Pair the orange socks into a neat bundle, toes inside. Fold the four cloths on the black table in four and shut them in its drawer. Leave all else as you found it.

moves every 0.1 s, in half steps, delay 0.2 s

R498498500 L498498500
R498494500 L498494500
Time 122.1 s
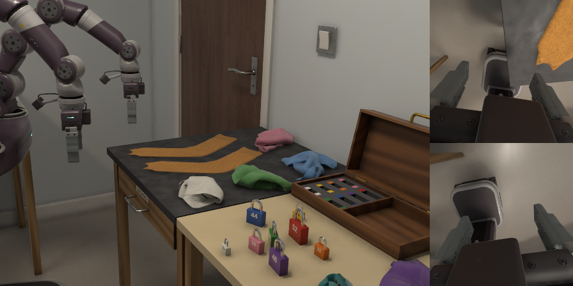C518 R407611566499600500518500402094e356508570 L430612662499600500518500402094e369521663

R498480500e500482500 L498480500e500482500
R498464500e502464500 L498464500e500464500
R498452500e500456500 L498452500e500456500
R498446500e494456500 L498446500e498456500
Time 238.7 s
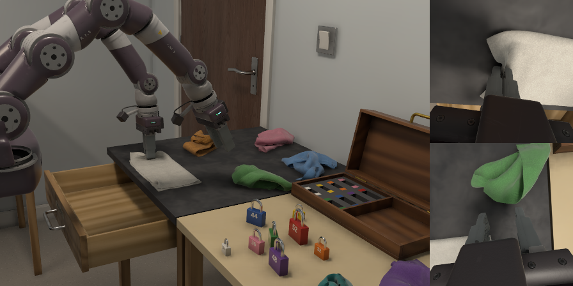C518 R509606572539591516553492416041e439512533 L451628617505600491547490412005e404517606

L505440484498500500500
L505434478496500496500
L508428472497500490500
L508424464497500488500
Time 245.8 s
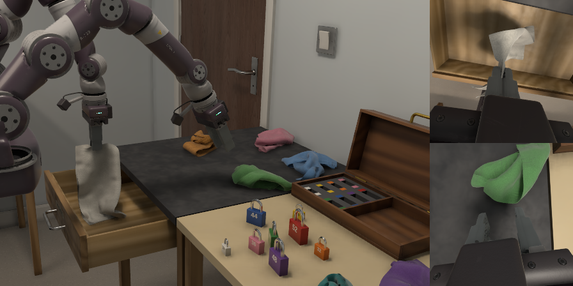C518 R508606572539591517553493416041e439512533 L415616587497600504547505412005e385497586

L462538566510500505500
L466534560510500505500e524524534
L471528554510500503500e520520533
L473524548508500502500
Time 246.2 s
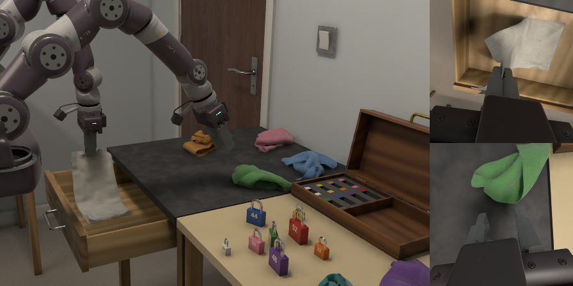C518 R508606572539591517553493416041e439512533 L407625602494599509547511412005e390502594

L477520541
L480518537504500500500
L482516533504500500500
L484512525504500502500
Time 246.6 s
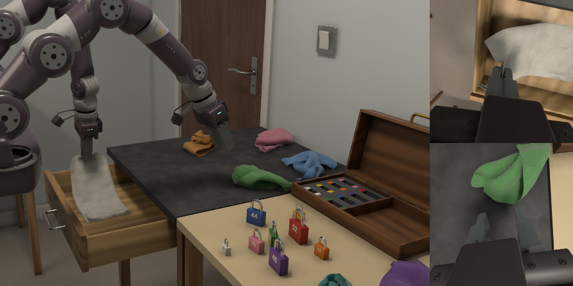C518 R508606572539591517553493416041e439511533 L402630611493599513547515413005e391505599

L491504515504500502500
hold
hold
hold
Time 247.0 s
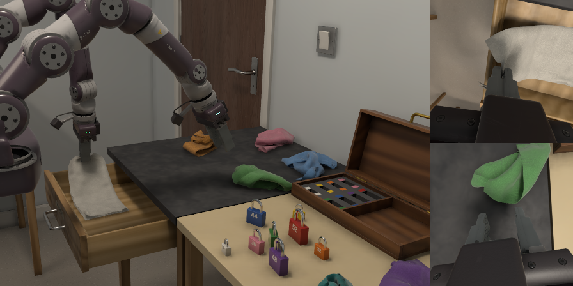C518 R508606572539591516553492416041e439511533 L400633617492599515546517413005e391508603

hold
L493500514
L490500525
L491498523
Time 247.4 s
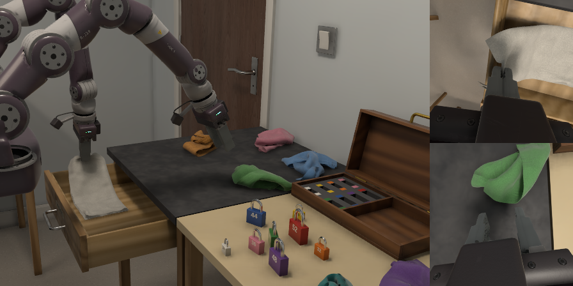C518 R508606572539591516553492416041e439511533 L399633617492599515546517413005e391508603

L495498514502500500500
L502498498504500500500
L509500485506500502500
L516502469506500502500
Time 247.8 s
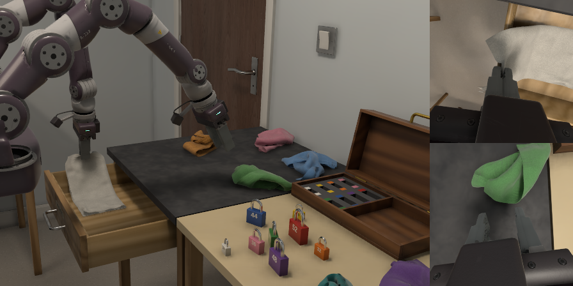C518 R508606572539591516553492416041e439511533 L399633621492598516546518413005e389508605

L523504457506500502500
L527506452504500502500
L529510450504500504500
L531520446510500505500
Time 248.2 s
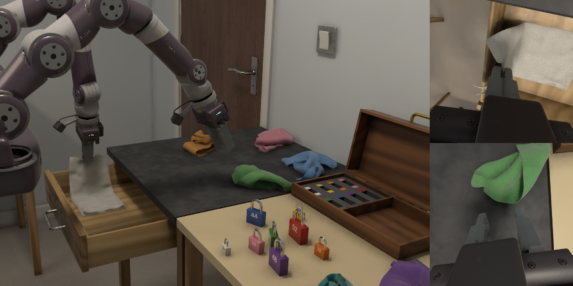C518 R508606572539591516553492416041e439511533 L403634613489597520546523414005e394510597

L534532440514500507500
L532540438514500507500
L532544440514500507500
L525542451512500507500
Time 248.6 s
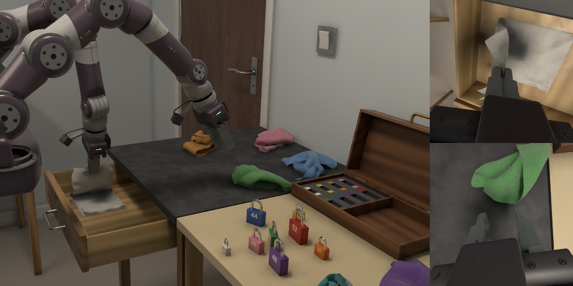C518 R508606572539591516553492416041e439511533 L410640602485595528545532417005e401516587

L518538461508500504500
L516536469506502502500
L514534473508502502500
L509532479508500504500
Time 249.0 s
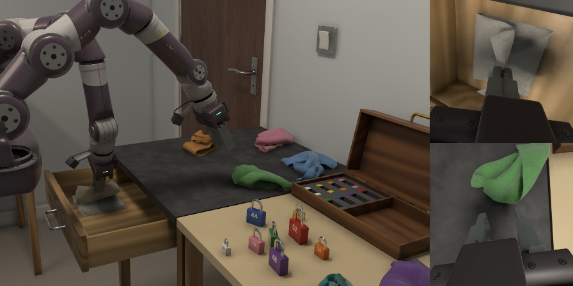C518 R509606572539591517553493416041e439511533 L415649592480591536543541420005e409528574

L507528486506500504500
L502516494
L500504498
hold
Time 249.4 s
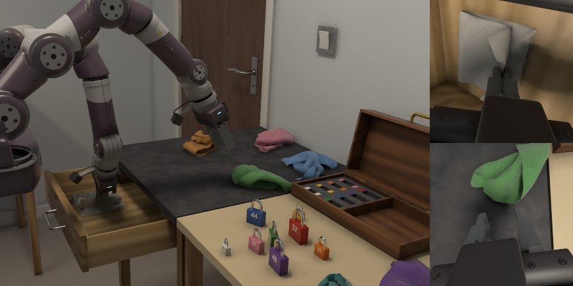C518 R509606572539591517553493416041e439511533 L417656588477588541541547422005e412537568

hold
L500500496490500493510
L503502490479500487522
L505504488475500486500
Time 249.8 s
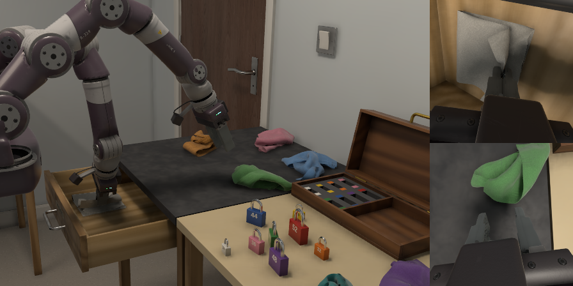C518 R508606572539591517553493416041e439511533 L418656587478589540541546421005e412538568

L507504486475500486500
L507504486477500487500
L507506484479500489504
L505506482479500489500
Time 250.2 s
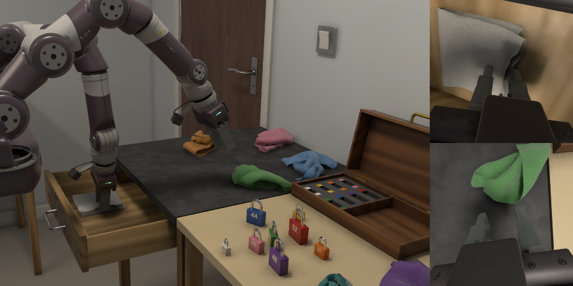C518 R508606572539591517553493416041e439511533 L419657585488597523545526415027e411534573

L507504482479500489500
L509502479484500493500
L512500475492500496500
L512500475494500496500
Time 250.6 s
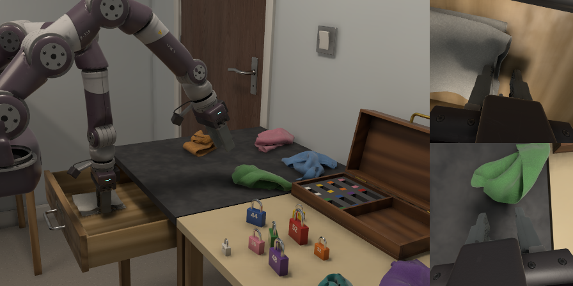C518 R508606572539591517553493416041e439511533 L421659581496600508547509412031e411532577

L509498479494500496500
L507490486494500498500
L502478492
L500464494496500498500
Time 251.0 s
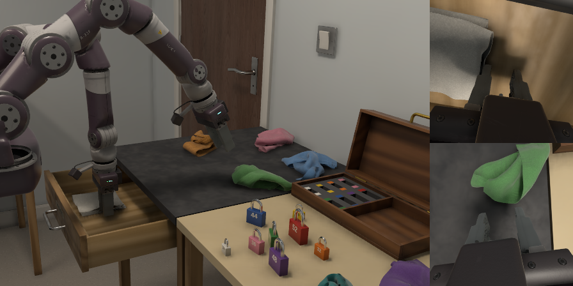C518 R508606572539591517553493416041e439511533 L424658575499600503547503412031e413531575

L500448496
L498434498496500500500
L498432498
L498456498498500500500
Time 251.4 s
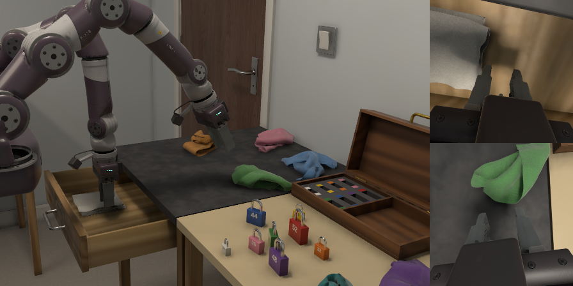C518 R509606572539591517553493416041e439511533 L425649575500600501547501412031e412524575

hold
hold
hold
R504498496498498504500 L502468502502512494503
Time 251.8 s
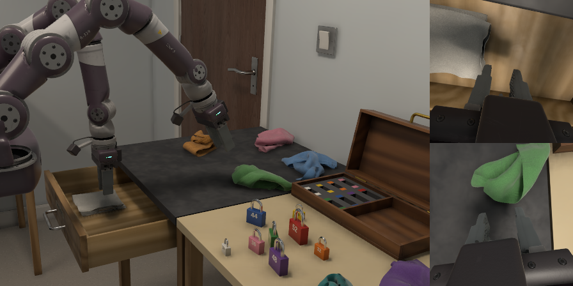C518 R508606572539591517553493416041e439511533 L425642574500600500547500412031e407516576

R509498491498494506500 L504438506503524490505
R509498491498494504500 L503432508503528490500
R509500491498494506500 L507434508505528488500
R511502491498494506500 L511440511505528488500
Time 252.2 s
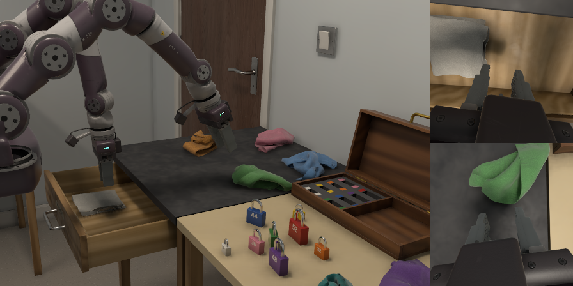C518 R510606571536592516555493417041e440512533 L426633575505600500536499407036e402511577

R511502491498494506500 L515446513505528490505
R509502491498494506500 L517454515505528490500
R509500491496494506500 L517458515503528490500
R509502491498498506500 L523462515501528486500
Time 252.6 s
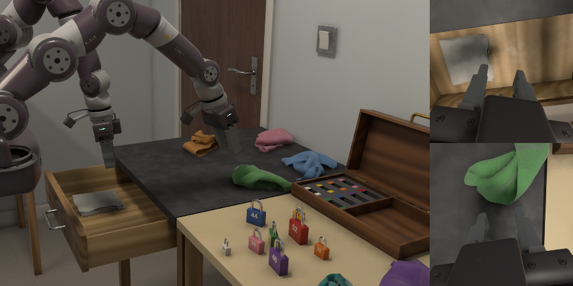C518 R512607569531594516560494420041e443515532 L429621577514599502515499401041e392501579

R511502491500500506500 L533468518499528484500
R511502489498500506500 L543470523497528484500
R511504489498500506500 L552470527497528482500
R511504491500500508500 L560474532499530482500
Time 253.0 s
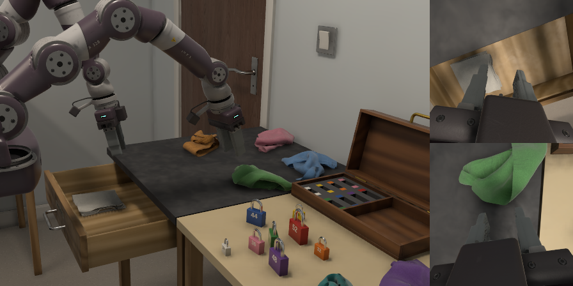C518 R515607567526595515561496421041e446517531 L436613581524597497494499400041e387497583

R509504491500498508500 L566478534499530482500
R509504491500498506500 L574482537497530482500
R509504491500500506500 L572484535499528484500
R504502494 L545490521499516490500
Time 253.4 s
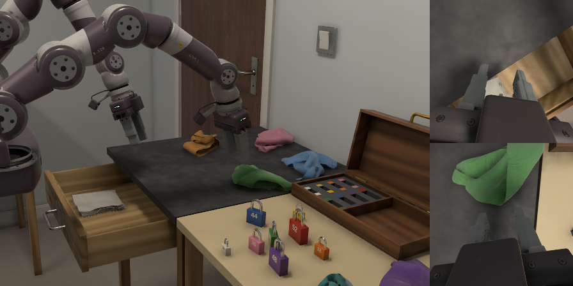C518 R518609564520597515562499422041e449521530 L450608588535593489472499404041e387498589

L514496507
hold
L496496498502500498500
hold
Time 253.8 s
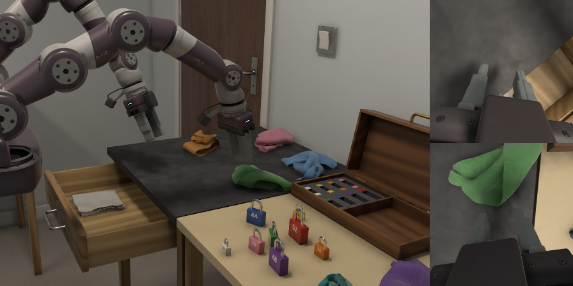C518 R519609563518597515562501421041e451523529 L458607592539591484463499407041e391501593

L498500500
hold
B501500500
B508500500
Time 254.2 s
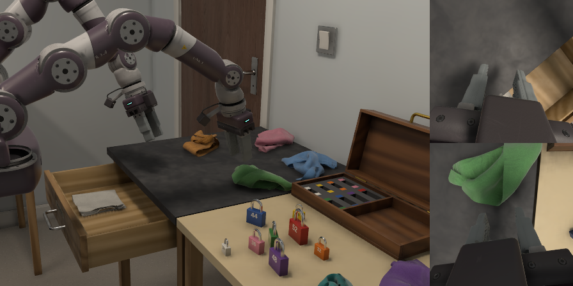C518 R519609563518597514562500421041e451524529 L458607592539591485463500407041e391501593

B521500499
B535499499
R508506504498500502500 B545499499
B549499499
